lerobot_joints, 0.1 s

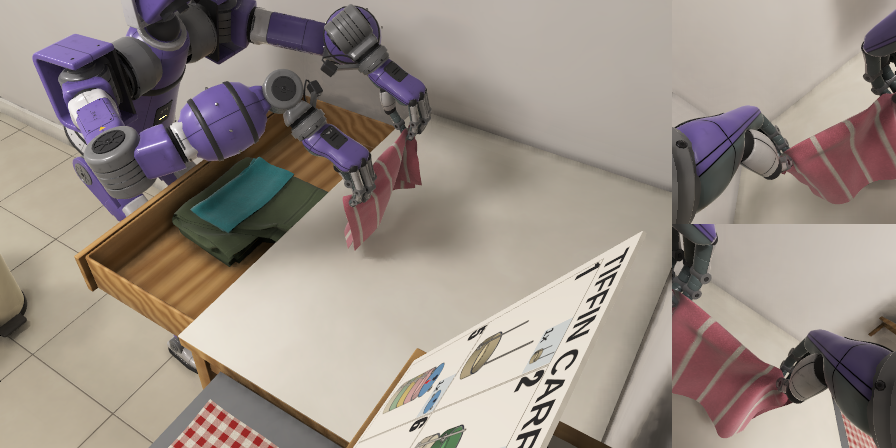R joints 127 34 -79 94 54 -78 61, 656 -91 1011, 17 3 -98, 98 0 17, 0, tips 17 46 121, 21 60 125, 3 59 124, -13 55 122. L joints 113 22 -52 90 37 -97 45, 657 86 1037, 17 6 -98, -98 1 -17, 0, tips 16 -43 122, 21 -57 125, 5 -55 125, -13 -51 122. Torso joints 328. Base. Camera 1134 -821 1744, -43 59 -68, 83 56 -3
{"right_j1.pos": 127.3, "right_j2.pos": 33.8, "right_j3.pos": -79.1, "right_j4.pos": 93.9, "right_j5.pos": 54.5, "right_j6.pos": -77.6, "right_j7.pos": 61.3, "right_grip.pos": 0, "right_thumb_x.pos": 17.1, "right_thumb_y.pos": 46.4, "right_thumb_z.pos": 120.7, "right_index_x.pos": 20.9, "right_index_y.pos": 60.1, "right_index_z.pos": 124.9, "right_middle_x.pos": 3.4, "right_middle_y.pos": 58.6, "right_middle_z.pos": 124.2, "right_ring_x.pos": -12.6, "right_ring_y.pos": 55.2, "right_ring_z.pos": 121.7, "left_j1.pos": 112.8, "left_j2.pos": 22.5, "left_j3.pos": -51.9, "left_j4.pos": 90.5, "left_j5.pos": 37.2, "left_j6.pos": -96.5, "left_j7.pos": 44.6, "left_grip.pos": 0, "left_thumb_x.pos": 16.1, "left_thumb_y.pos": -43.1, "left_thumb_z.pos": 122.3, "left_index_x.pos": 21.0, "left_index_y.pos": -56.7, "left_index_z.pos": 125.1, "left_middle_x.pos": 4.5, "left_middle_y.pos": -55.3, "left_middle_z.pos": 124.6, "left_ring_x.pos": -12.5, "left_ring_y.pos": -51.5, "left_ring_z.pos": 121.7, "t1.pos": 327.6, "forward.pos": 0.0, "left.pos": 0.0, "turn_left.pos": 0.0}

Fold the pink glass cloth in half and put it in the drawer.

{"right_j1.pos": 127.4, "right_j2.pos": 34.0, "right_j3.pos": -79.1, "right_j4.pos": 94.4, "right_j5.pos": 54.5, "right_j6.pos": -77.8, "right_j7.pos": 61.6, "right_grip.pos": 0, "right_thumb_x.pos": 18.8, "right_thumb_y.pos": 65.1, "right_thumb_z.pos": 111.1, "right_index_x.pos": 20.4, "right_index_y.pos": 43.6, "right_index_z.pos": 118.4, "right_middle_x.pos": 4.1, "right_middle_y.pos": 51.9, "right_middle_z.pos": 121.2, "right_ring_x.pos": -12.6, "right_ring_y.pos": 55.6, "right_ring_z.pos": 121.7, "left_j1.pos": 112.8, "left_j2.pos": 22.6, "left_j3.pos": -51.8, "left_j4.pos": 91.0, "left_j5.pos": 37.2, "left_j6.pos": -96.8, "left_j7.pos": 44.8, "left_grip.pos": 0, "left_thumb_x.pos": 16.9, "left_thumb_y.pos": -53.2, "left_thumb_z.pos": 118.2, "left_index_x.pos": 20.0, "left_index_y.pos": -49.2, "left_index_z.pos": 122.0, "left_middle_x.pos": 4.7, "left_middle_y.pos": -51.6, "left_middle_z.pos": 122.9, "left_ring_x.pos": -12.5, "left_ring_y.pos": -52.0, "left_ring_z.pos": 121.7, "t1.pos": 327.6, "forward.pos": -3.1, "left.pos": -0.1, "turn_left.pos": 0.0}
